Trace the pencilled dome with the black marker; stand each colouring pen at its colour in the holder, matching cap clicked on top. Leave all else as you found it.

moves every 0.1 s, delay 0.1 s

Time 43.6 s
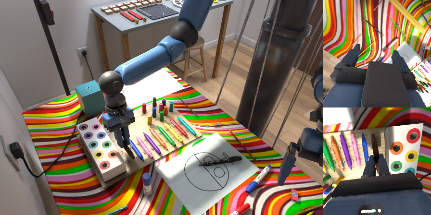C543 R465660382509597476421492439014e519588448 L576614313485594469410500543094e623597391

R490481507510493514500
R489482507509493515500
R489485508509493515500
R488487509510493514500
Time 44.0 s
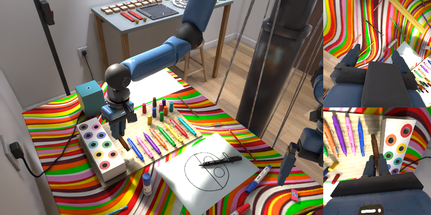C543 R461651385489599490431485429014e523589448 L576614313485594469410500543094e623597391

R487489509510493514500
R486491509509493515500
R485492509509493515500
R485491509510493514500
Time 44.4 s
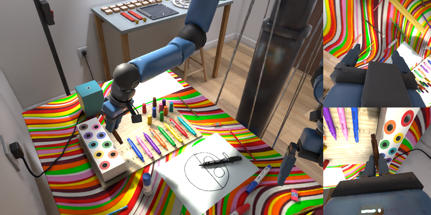C543 R454646390465594503444482419014e526591448 L576614313485594469410500543094e623597391

R486491509510493514500
R486491510509493515500
R486491510509493515500
R485491509509493515500
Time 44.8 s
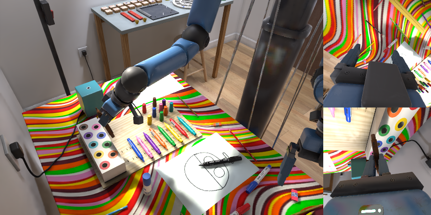C543 R448643393447584511456484412014e529592449 L576614313485594469410500543094e623597391

R484491509509493515500
R484491509509493515500
R480495508510493515500
R475498507510493514500
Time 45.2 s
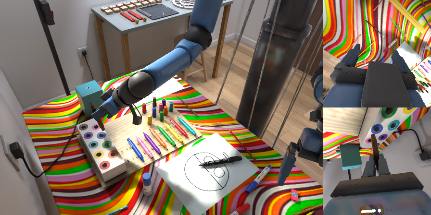C543 R440638398426566516470489405014e532593452 L576614313485594469410500543094e623597391

R471501506509493514500
R470502506508493514500
R476502505506494511500
R484501503504496507500
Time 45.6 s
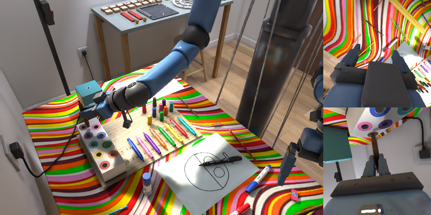C543 R428639400413547515482498402014e530592451 L576614313485594469410500543094e623597391

R493500501502498504500
hold
hold
hold
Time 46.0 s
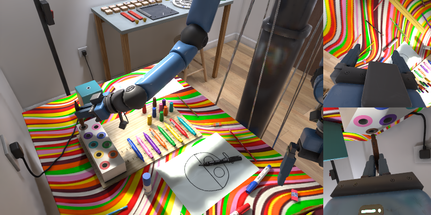C543 R425639401410542514485500401014e528592451 L576614313485594469410500543094e623597391

R500505501
R500509502
R500512501
R500514500
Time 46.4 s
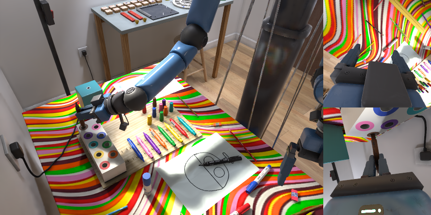C543 R425641401410542514484500401014e528592450 L576614313485594469410500543094e623597391

R500517500
R500518500
R501518500501500499500
R501517500500500499512
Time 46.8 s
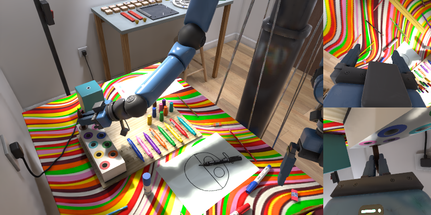C543 R425650401410542514484500401014e525590448 L576614313485594469410500543094e623597391

R500512500
R500506500500500500500
hold
hold
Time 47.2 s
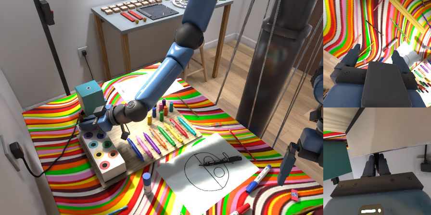C543 R425654401410542514484500401023e523588445 L576614313485594469410500543094e623597391

hold
hold
hold
R505497500500501499500
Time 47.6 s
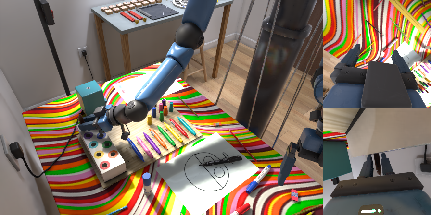C543 R425654401411542514484500401026e523588445 L576614313485594469410500543094e623597391

R511494499499501498497
R517491497496502495500
R522490497494504491500
R523491497493505488500
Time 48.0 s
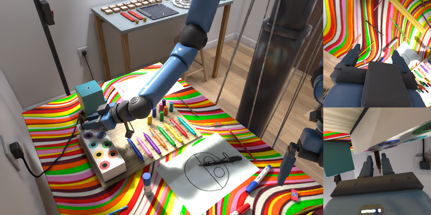C543 R431651400414548515482497402023e527591448 L576614313485594469410500543094e623597391

R522494496492506487500
R521499496491506486500
R521503497491506485500
R521504498491506485500
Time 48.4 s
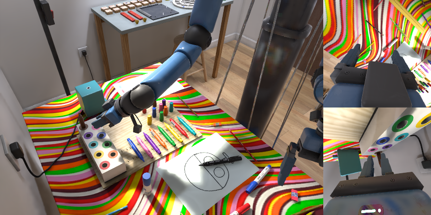C543 R441650399427567514472489405023e531593452 L576614313485594469410500543094e623597391

R521503498491506486500
R521504499491506486500
R521504499491506485500
R520504498491507485500
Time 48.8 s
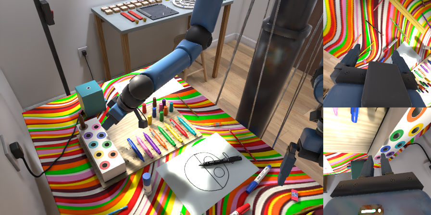C543 R450651398445583509460483410023e533594454 L576614313485594469410500543094e623597391

R520504497491507486500
R520504498491506486500
R521504498490506485500
R521503498490506485500
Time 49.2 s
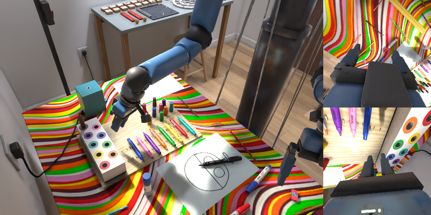C543 R458653397462592502449481416023e533594456 L576614313485594469410500543094e623597391

R520503499491506485500
R520504499491506485500
R520503498491506486500
R520503497491506486500
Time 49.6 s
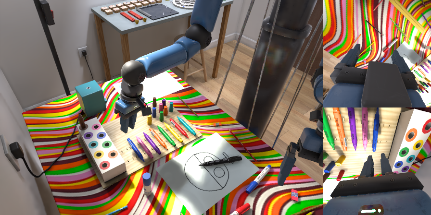C543 R467655396483598491437482424023e533595458 L576614313485594469410500543094e623597391

R520503498491506485500
R520504499491506485500
R520504499491506486500
R520503498491506486500
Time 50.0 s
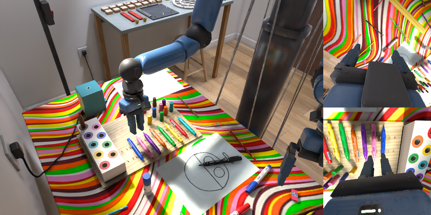C543 R477656395506597476426488434023e534596461 L576614313485594469410500543094e623597391

R519503498490506485500
R518506499491506485500
R517508499491506486500
R512508499493505490500
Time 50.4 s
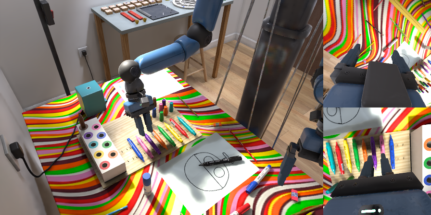C543 R486659394524589461419496442023e535596464 L576614313485594469410500543094e623597391

R507507499495503493500
R504504500
R501501500
hold
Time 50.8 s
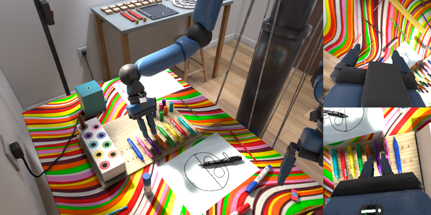C543 R488661393530584454416500446023e535597465 L576614313485594469410500543094e623597391

hold
R500508501
R500516501
R499519500
R499517500500501500500
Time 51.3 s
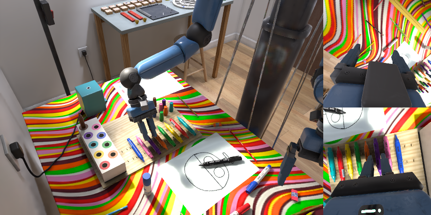C543 R488666394530584454416500445023e535596465 L576614313485594469410500543094e623597391

R500512500
R501506501
hold
hold
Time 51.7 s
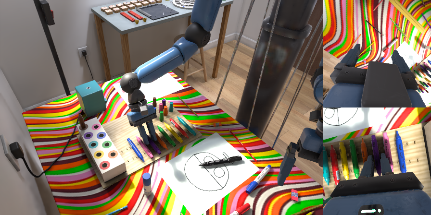C543 R488670394529584454416500446023e533596464 L576614313485594469410500543094e623597391

R500500500500500500477
hold
hold
hold
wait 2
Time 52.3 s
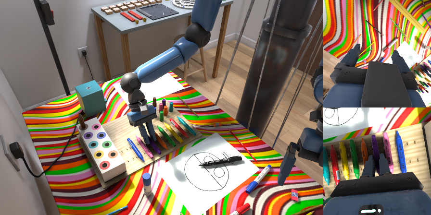C543 R488670394529584454416500446015e533596464 L576614313485594469410500543094e623597391

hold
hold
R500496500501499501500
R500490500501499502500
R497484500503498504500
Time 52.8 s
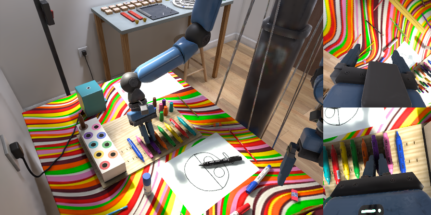C543 R488670394529584455416500446014e534596464 L576614313485594469410500543094e623597391

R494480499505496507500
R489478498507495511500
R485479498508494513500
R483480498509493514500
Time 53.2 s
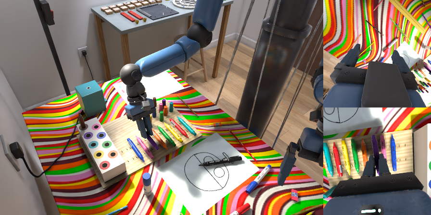C543 R485660393520591464420494440015e535596464 L576614313485594469410500543094e623597391

R482481497510492515500
R482481498510493515500
R482481498509493514500
R481485498509493514500
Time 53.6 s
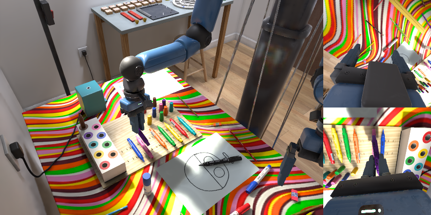C543 R478653392504597478428487431014e534595460 L576614313485594469410500543094e623597391

R478488497509493515500
R476489497509493515500
R475490497510493515500
R475491497510493515500
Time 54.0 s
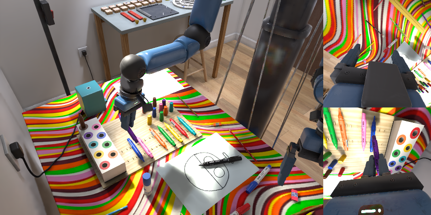C543 R468647391484598491440483422014e532594456 L576614313485594469410500543094e623597391

R476491498509493514500
R475490498509493514500
R475491498509493515500
R475491497509493515500
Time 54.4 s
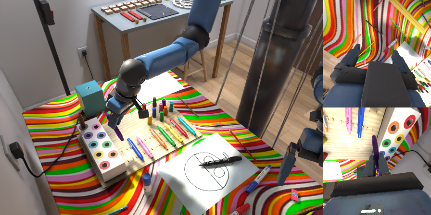C543 R457643390463593502452484414014e529592451 L576614313485594469410500543094e623597391

R475491497509493515500
R475491497509493515500
R476491498509493515500
R478495500509493514500
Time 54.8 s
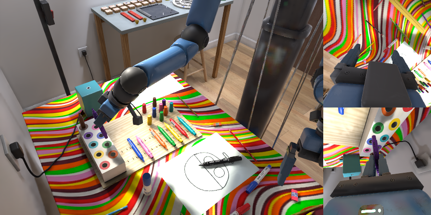C543 R444639389440580510467488406014e528591447 L576614313485594469410500543094e623597391

R480498501509493514500
R482500502509493515500
R485502503509493514500
R489503503507494511500
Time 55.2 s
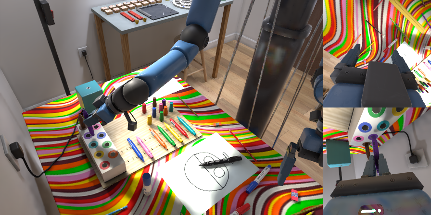C543 R435638390423563514479496402014e528590445 L576614313485594469410500543094e623597391

R492502502504496508500
R496500502
R499499501501500501500
hold
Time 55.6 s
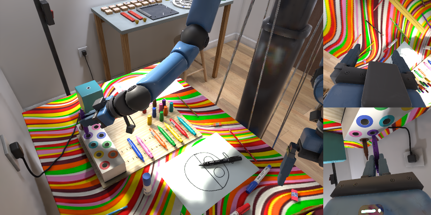C543 R433639390417554513484500401014e528590446 L576614313485594469410500543094e623597391

hold
R500504500499500498500
R499509501499500496500
R499513501
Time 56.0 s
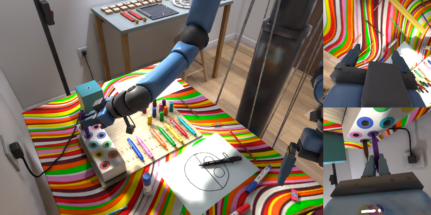C543 R433639390418555513484500401014e528590445 L576614313485594469410500543094e623597391

R500515500
R501517500
R501518500
R500518500
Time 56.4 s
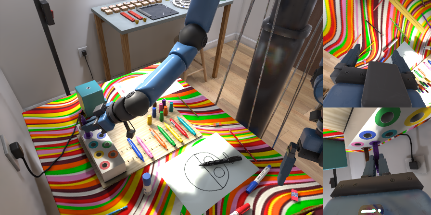C543 R432647391419557513484500401014e526589444 L576614313485594469410500543094e623597391

R500516500500500500512
R501511500
R500505500
R500502500
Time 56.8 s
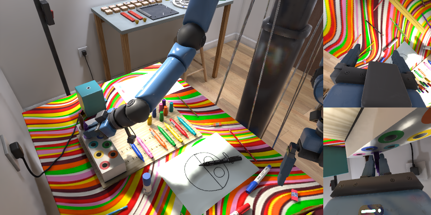C543 R432653390419557513484500401024e524587441 L576614313485594469410500543094e623597391

hold
hold
hold
hold
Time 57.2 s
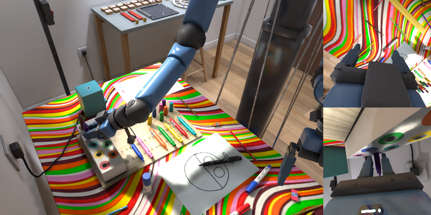C543 R432654391419557513484500401026e524587441 L576614313485594469410500543094e623597391

hold
R505496499499500499500
R510492498498501498497
R516488498497503495500
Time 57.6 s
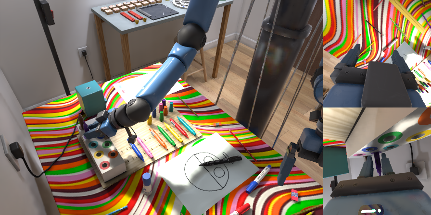C543 R434653390420558513484499401026e525588442 L576614313485594469410500543094e623597391

R521486498495505491500
R524488499493506489500
R526492502492506487500
R530498506491506486500
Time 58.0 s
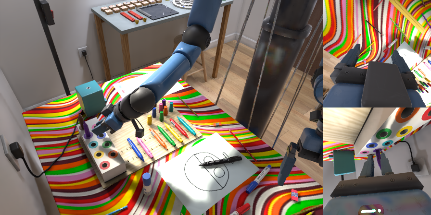C543 R443647390429570512476493403023e529591446 L576614313485594469410500543094e623597391

R533503510491507486500
R535506512492508486500
R535506512491508486500
R535506512491507486500
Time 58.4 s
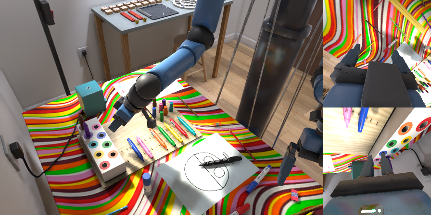C543 R458649393447584508464486408023e534594453 L576614313485594469410500543094e623597391

R535506513491507485500
R535505513491507485500
R535505513491507486500
R535506512492507486500
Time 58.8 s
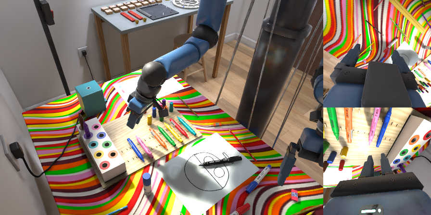C543 R474651399467594500451483414023e540597462 L576614313485594469410500543094e623597391

R535506512492507486500
R534505512491507486500
R534505513491507485500
R534505513491507485500
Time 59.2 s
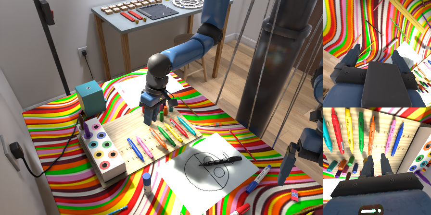C543 R489653404487599489439483423023e547598471 L576614313485594469410500543094e623597391

R534505512491508486500
R535505512491507486500
R534504513491507486500
R534504513491507486500
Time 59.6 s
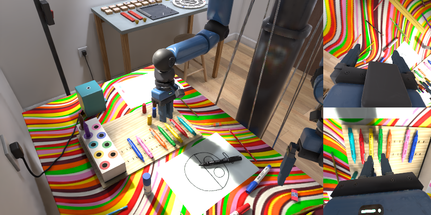C543 R505656409507597475428488432023e555598481 L576614313485594469410500543094e623597391

R534505512491507486500
R531507511491507486500
R526509510492506486500
R519510507493505489500
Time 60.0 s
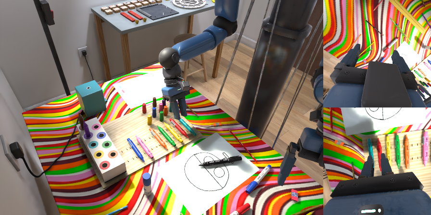C543 R519658415523589461419495442023e565596489 L576614314485594469410500543094e623597391

R510509503495504493500
R504505502498502496500
hold
R500500500
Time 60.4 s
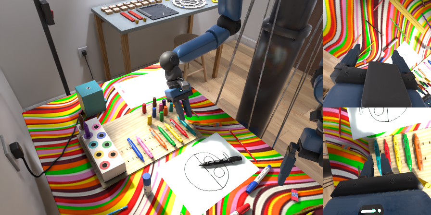C543 R523661416530584454416500446023e569595490 L576614313485594469410500543094e623597391

hold
R500501500
R500508501
R499515501500499500500
R499519501
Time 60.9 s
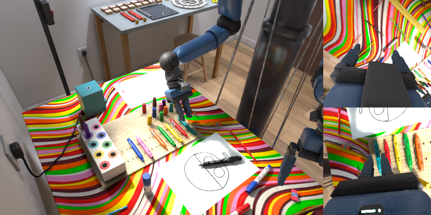C543 R523663416530584454416500446023e568596489 L576614313485594469410500543094e623597391

R500518500
R500512500
R500505500
hold
